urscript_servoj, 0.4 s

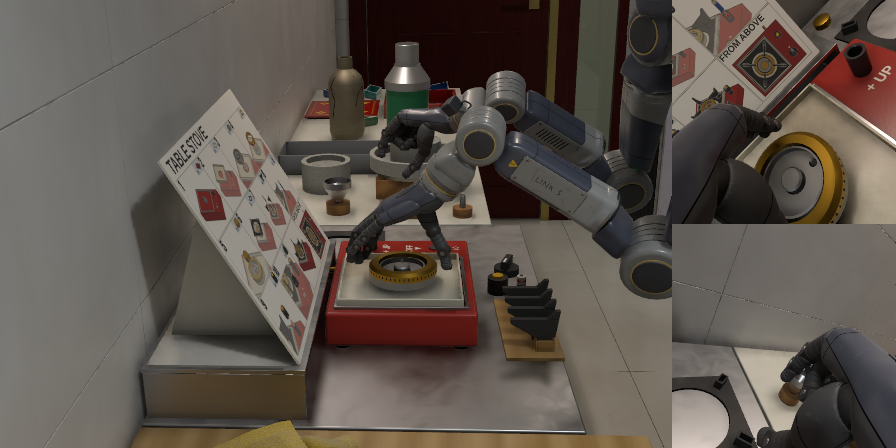R joints 61 21 -70 118 -20 -74 54, 524 -285 162, 48 -8 -87, 70 -57 44, 31, tips 15 15 124, 15 79 126, 6 44 74, -10 40 66, -21 39 60. L joints -52 30 40 101 -13 -85 -9, 509 34 98, 1 -5 -100, -97 26 -2, 96, tips 17 19 120, 21 -110 122, 4 -112 122, -13 -119 114, -28 -114 95. Torso joints 554. Base. Camera 492 1286 605, 9 -94 -34, -100 -8 -3
servoj([1.0646, 0.3732, -1.2162, 2.0562, -0.3491, -1.2982, 0.9482]) # right
rq_move(173) # right
set_thumb([0.015, 0.015, 0.124]) # right
set_index([0.015, 0.079, 0.126]) # right
set_middle([0.006, 0.044, 0.074]) # right
set_ring([-0.010, 0.040, 0.066]) # right
set_little([-0.021, 0.039, 0.060]) # right
servoj([-0.9064, 0.5249, 0.7010, 1.7547, -0.2339, -1.4788, -0.1495]) # left
rq_move(0) # left
set_thumb([0.017, 0.019, 0.120]) # left
set_index([0.021, -0.110, 0.122]) # left
set_middle([0.004, -0.112, 0.122]) # left
set_ring([-0.013, -0.119, 0.114]) # left
set_little([-0.028, -0.114, 0.095]) # left
set_torso([0.554])
set_base([0.000, 0.000, 0.0000])

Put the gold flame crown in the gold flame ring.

servoj([0.8506, 0.5154, -1.0868, 1.8241, -0.2398, -1.2432, 1.1525]) # right
rq_move(172) # right
set_thumb([0.015, 0.015, 0.125]) # right
set_index([0.015, 0.078, 0.126]) # right
servoj([-0.8455, 0.5302, 0.6950, 1.8507, -0.1808, -1.5336, -0.2724]) # left
set_thumb([0.016, 0.018, 0.119]) # left
set_index([0.021, -0.112, 0.121]) # left
set_ring([-0.013, -0.113, 0.118]) # left
set_little([-0.028, -0.110, 0.098]) # left
